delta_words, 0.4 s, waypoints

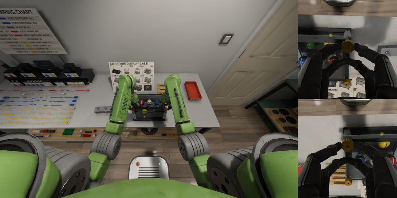R 124 631 370, 0 100 0, -100 0 -1, 20, tips 18 -17 147, 18 19 146, -18 5 142, -18 -6 143. L -116 630 371, 0 100 0, -100 0 0, 20, tips 19 19 146, 18 -18 146, -18 -6 143, -18 5 143. Base. Head 0 55. Camera 820, 0 82 57, 100 0 0

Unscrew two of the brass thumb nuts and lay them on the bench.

R right 45 up 7 away 1 close 14t500517493i500475489m500489495r500511494 L left 45 up 6 tipaway 0 close 15t500483493i500524489m500512494r500489494 B500500500 E499500
